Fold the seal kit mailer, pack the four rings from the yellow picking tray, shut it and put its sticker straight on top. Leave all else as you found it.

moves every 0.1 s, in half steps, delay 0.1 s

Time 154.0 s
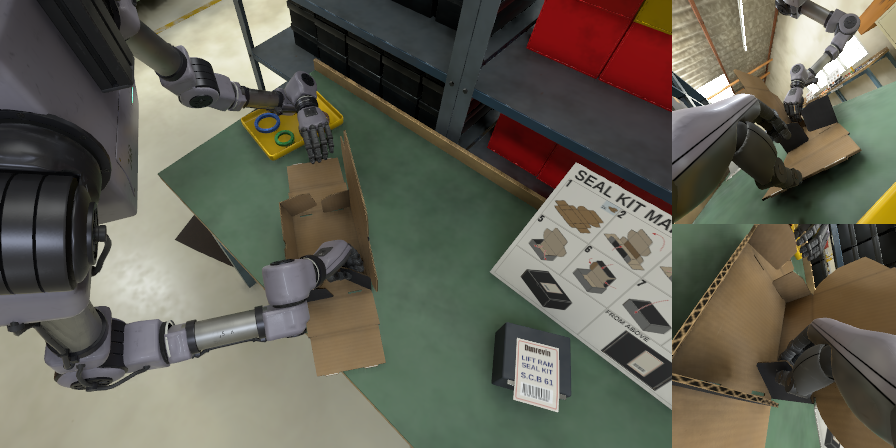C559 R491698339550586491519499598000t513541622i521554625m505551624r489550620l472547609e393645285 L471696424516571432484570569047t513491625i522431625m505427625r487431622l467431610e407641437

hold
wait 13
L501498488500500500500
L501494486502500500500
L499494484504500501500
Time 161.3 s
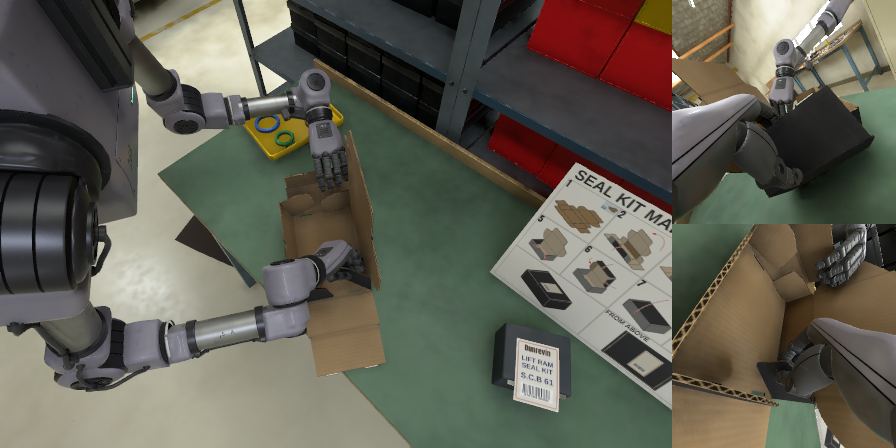C559 R491698339550586491519499598000t513541622i521554625m505551624r489550620l472547609e393645286 L480682392508590457486544589049t514487624i523423626m505422626r487423622l466423610e400648419

L478444510492502500500t501501500i500497500m500497500r500497500l499497500
L468436554492500500500t500505500i501493500m500494500r499491500l499494500
L467450579494500501500t500506500i501492500m500494500r499490500l499493500
L472474590494500501500t500505500m500496500l499494500
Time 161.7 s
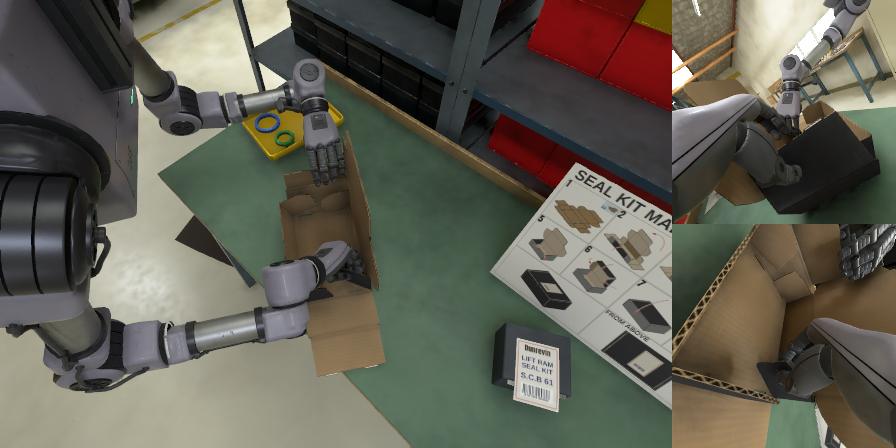C559 R491698339550586492519499598000t513542622i521554625m505552624r489550620l472547609e393645285 L476671396507588453486547587054t515488624i524420626m505419626r486420622l465420610e395645429

L477496599494500499500t500502500
L480512602494500499500
L483524601
L484542593498500500500
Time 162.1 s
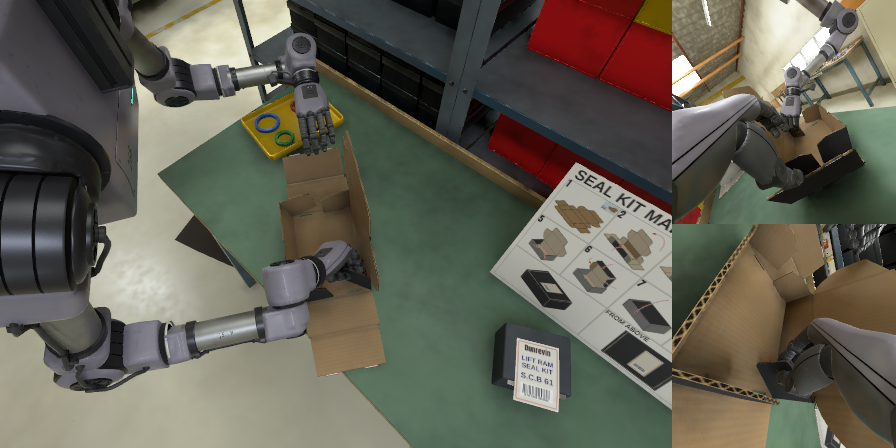C559 R491698339550586492519499598000t513542622i521554625m505552624r489550620l472547609e393645285 L471671416508586449486551585060t515491624i524416626m505416626r486415622l464415610e393639443

L484560583498500500500
L488550557
L493522523500500500500
L497506505
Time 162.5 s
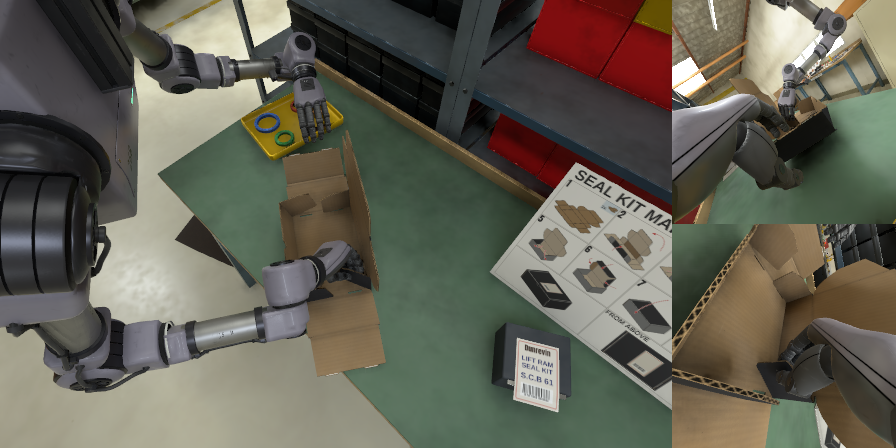C559 R491698339550586491519499598000t513542622i521554625m505552624r489550620l472547609e393645285 L469680431508585448486553584060t515491624i524416626m505416626r486415622l464415610e396637446

hold
hold
hold
L495532497
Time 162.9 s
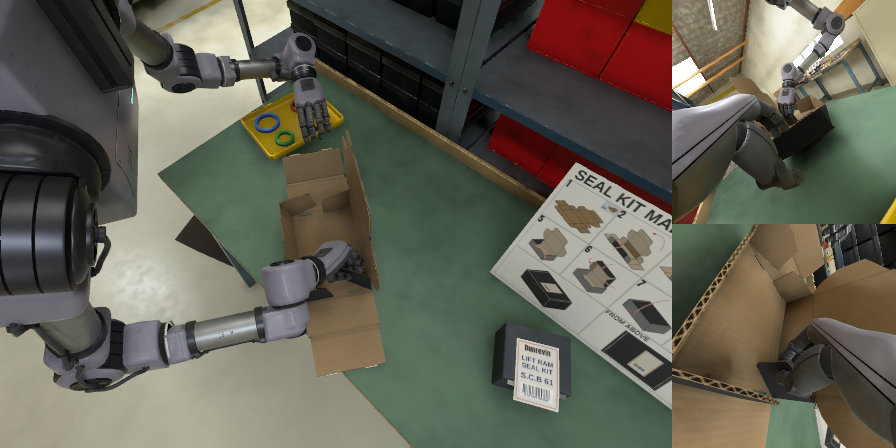C559 R491698339550586491519499598000t513542622i521554625m505552624r489550620l472547609e393645285 L469680431508585448486553584060t515491624i524416626m505416626r486415622l464415610e396637446

L494560491
L498558469
L504538452498500500500
L507524438
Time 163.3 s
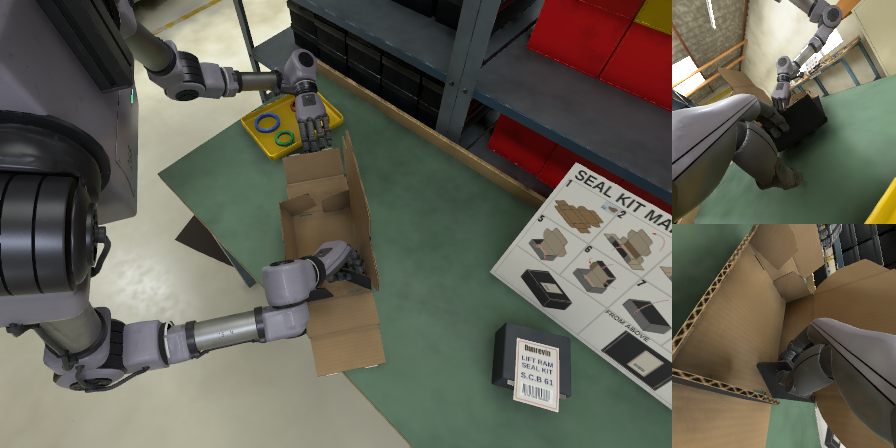C559 R491698339550586491519499598000t513542622i521554625m505552624r489550620l472547609e393645286 L469691425508584447486554583060t515491624i524416626m505416626r486415622l464415610e399640440

L508512434496500499500
L508500434490500498500
L508488436482500498500
L508486434480500498500
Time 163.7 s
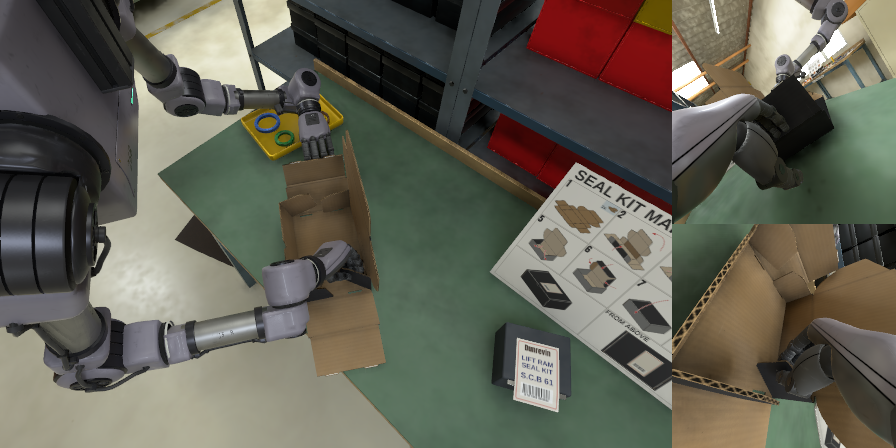C559 R491698339550586491519499598000t513542622i521554625m505552624r489550620l472547609e393645286 L471692410509580441487560579060t515491624i524416626m505416626r486415622l464415610e399644432

L509488430480500496500m500499500
L509498430482500496500
L508504432488500499500
L509502430502500502500
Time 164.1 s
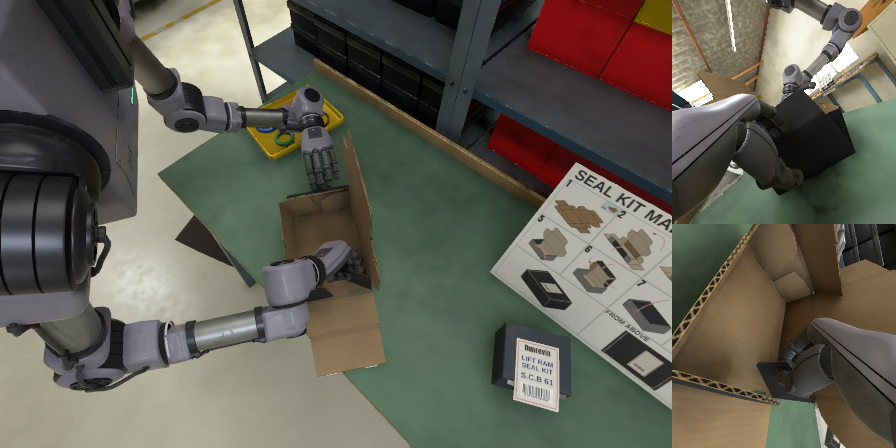C559 R491698339550586491519499598000t513541622i521554625m505551624r489550620l472547609e393645286 L474690397511572432489569571058t515491624i524418625m505418625r486415622l464415610e400647424

L507502430516500503500t500498500i500500499m500498501r500501500l500501500
L504506454526500502500i500501500
L502512480533500499500i500499500m500500501
L500516492534498493500t500494500i500504500m500501500r500504500l501503500
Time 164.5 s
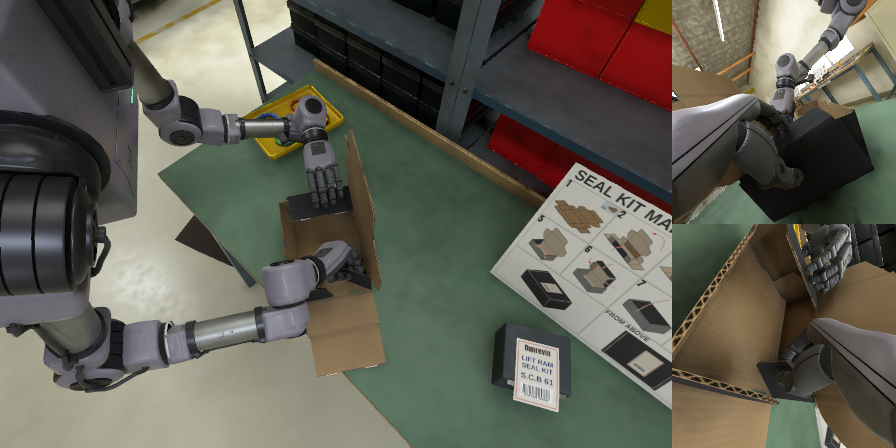C559 R491698339550586491519499598000t513542622i521554625m505551624r489550620l472547609e393645286 L476690385511582444489557581060t515490624i524416625m505415625r486416622l464416610e397649415

L499518494534496487500t500492500m500502500r501506500l501505500
L497522495532496482500m500504500
L498530498532496482500
L498538498534494483500i499509501
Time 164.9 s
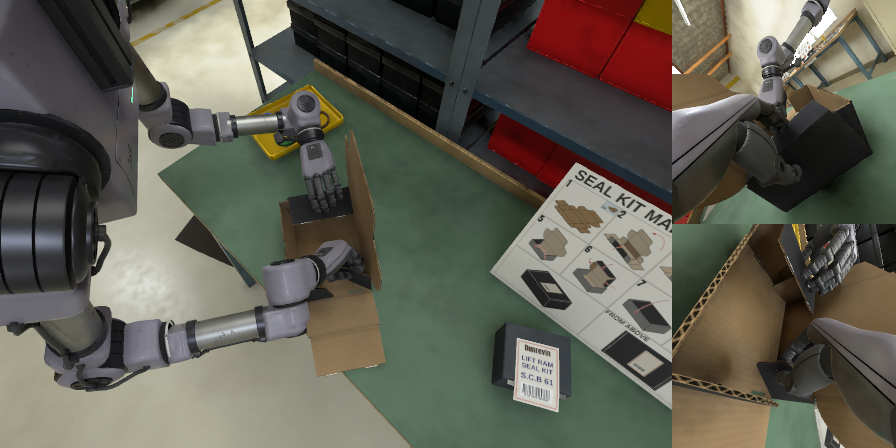C559 R491698339550586491519498598000t513541622i521554625m505551624r489550620l472547609e393645285 L477690385523589460493542590058t515484624i524410624m505412625r486422622l465421610e391649414

L500544498537492481500i499512501m500506500l500501500
L500548498537490479500t500497499i499515501m500507500
L502554498539488480500t500496499
R493522496 L504558501541486480500t500496500i498521502m500509501
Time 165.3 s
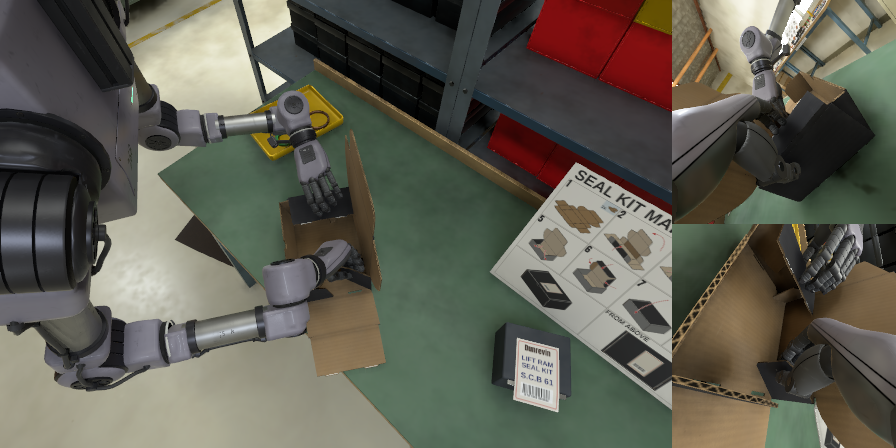C559 R491698339550586491519498598000t513541622i521554625m505551624r489550620l472547609e393645285 L478690386540588474495531595061t515481624i525401623m505410624r486422622l465422610e384649411

R495516495499498504500 L503562503543486481500t500496500
R497502497500500500500 L497502497497502505500t500496500m500510501
R497502497 Lt500496499i497529503
Lt502492499m500506500r500501500l500501500
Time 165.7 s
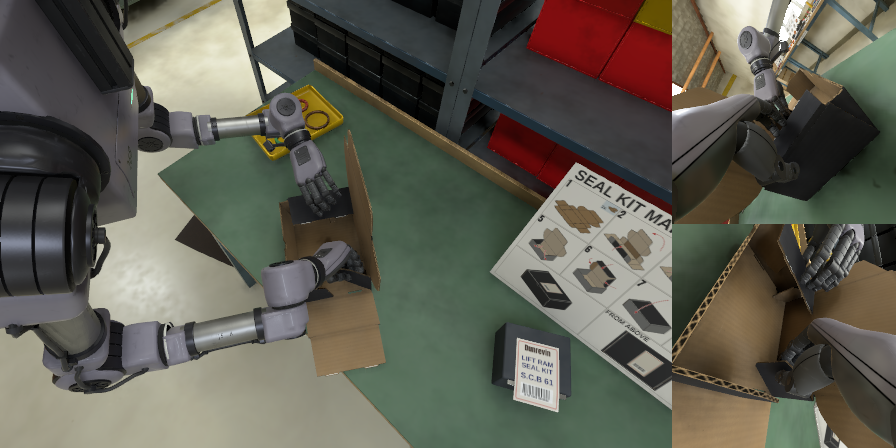C559 R491697339551586491520498598000t514542622i521554625m505552625r489551620l472547609e393645285 L478689385541586469496535593051t515481624i524413625m505418625r486422622l465422610e383649412

Lt500496500i499512500r500503500l500502500
L500510500t500498500i499511500
hold
L502516502511498496500t500496499i499512500m500501500r500502500l500502500
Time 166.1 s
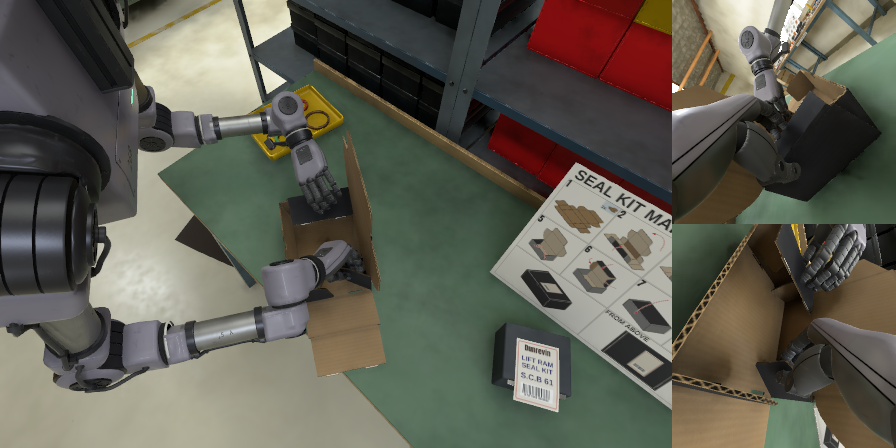C559 R491697339551586491520498598000t514542622i521554625m505552625r489550620l472547609e393645285 L478688385541587472495533594051t515483625i524413625m505420625r487424622l466424610e383649412

L501520504514494493500
L503526505514492491500
L505530505515492489500
L505534505517492489500t500497500
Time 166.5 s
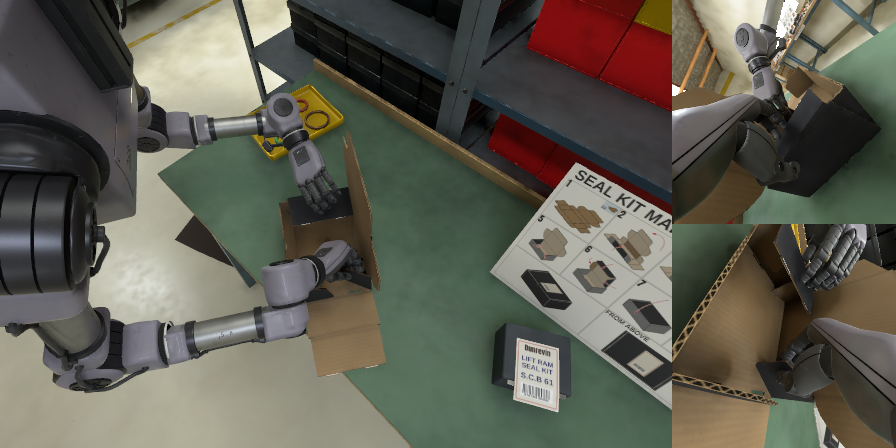C559 R491697339551586491520498598000t514542622i521554625m505552625r489550620l472547609e393645285 L478689386548584477494530595050t515480624i524410625m505421625r487426622l466425610e380648411

L505538505519492490500
L505542505521490490500t500497500i498517501m500501500
L505546505522490490500t500496499i498520500
Ri498477489m500489494r500498500 L505550505524490491500t500495499m500502499
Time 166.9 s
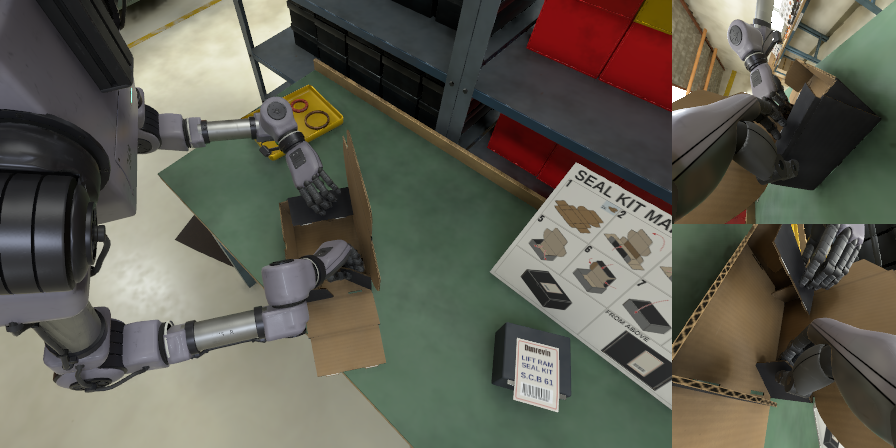C559 R491697339551586491520498598000t514542622i521554625m505552625r489550620l472547609e393645285 L478689386557580482493527596050t515477624i525405624m505421625r487426622l466425610e376647409

L507554508526490491500t500495499i498524500
L507558506528488492500t500495499m500504499
L509560506530488492500t500495499i497528501
L509564506532488495500t500495499
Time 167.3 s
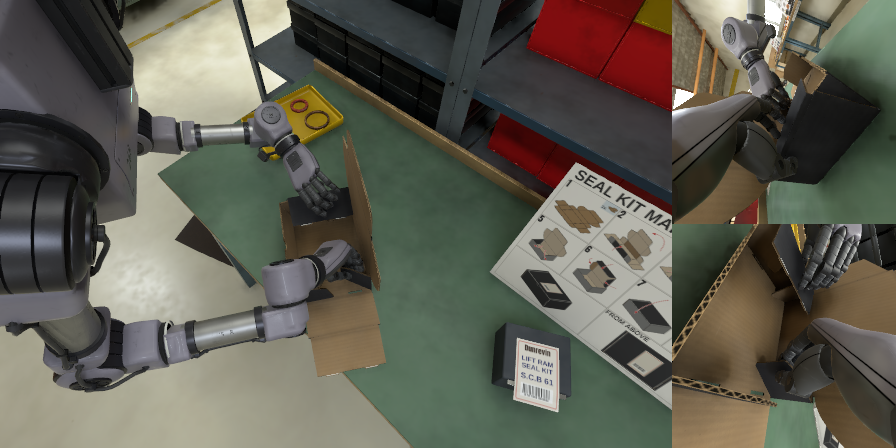C559 R491697339551586491520498598000t514542622i521554626m505552625r489550620l472547609e393645285 L479690387564576486491526596050t516474623i525400623m505419624r487426622l466425610e373647407

L509568506534486495500t501494499i497531502m500506500
R500500498500500500500r500497499 L500500498500500502500t501494499i497533502m500507500
Lt500493498
Lt501489497i498526499m500504500r500501500l500501500
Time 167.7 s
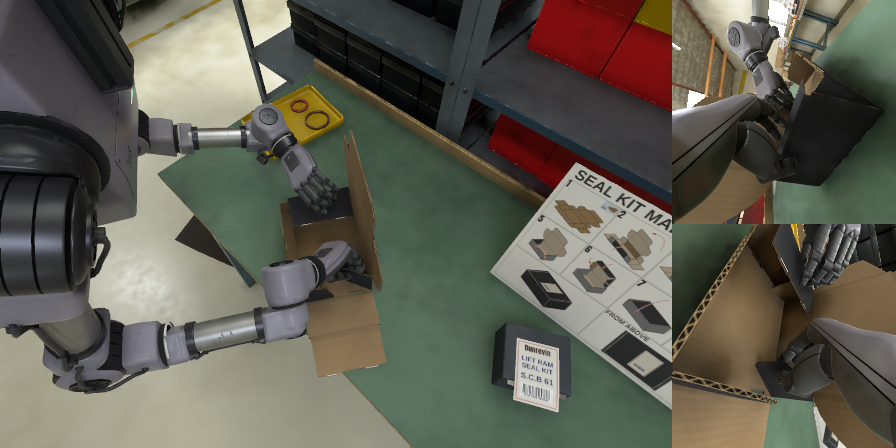C559 R492697339551586492520498598000t514542622i521554626m505552625r489550621l472547609e393645285 L479689387566573481492532595039t516474623i524416625m505424624r487426622l466425610e372647407

L500510498514498501500t501487497i498520498m500504500r500503500l501503500
L500512500t501485496m500504500
Rt506533481i498478489 Lt501483495i498521497m500504499r500503500l501503500
R497504493498492502500t504528486i498481491m500491495l500501500 Lt501481494i498522497m500503499
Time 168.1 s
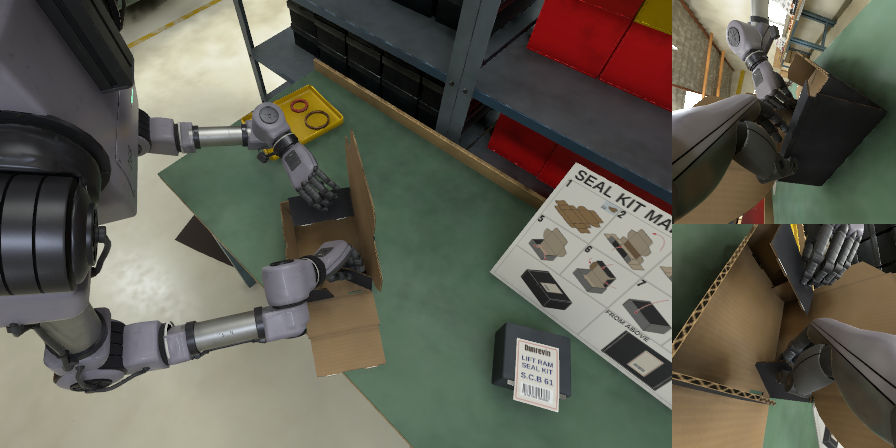C559 R492697339551586492520498598000t514542622i521554626m505552625r489550621l472547609e394645285 L479688386566573484491529595036t516474623i524417625m505428624r487429622l467428610e372647407

R493504484498482502500t503524489i499483493m500492496r500498499 Lt502480494m500503499
R492506480498476502500t503521490i499485493m500493496 Lt502480494i498523497l500501500
R494508478498476500500t503520491i499487494r500498499 Lt502478493i498524496m500502500r500501500
R494508478498476498500t503519492i499488495m500494497r500498499 Lt502477492i498526496m500502500l500502500
